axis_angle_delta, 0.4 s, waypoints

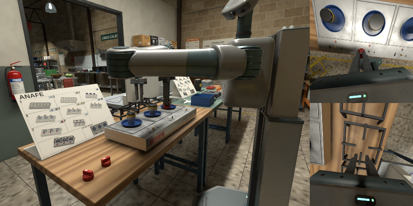R 727 -251 111, 0 0 -100, 98 -22 0, 31. L 409 82 174, 1 1 -100, 1 -100 -1, 11. Base. Camera 166 920 375, 34 -91 -23, -94 -34 -3

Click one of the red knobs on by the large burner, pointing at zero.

right position: 0.0 -0.1 0.0
left position: -2.3 -4.2 -1.5; rotation: -0.04 0.03 -1.00 15.0; gripper: 0.0
base: 0.0 0.0 0.0
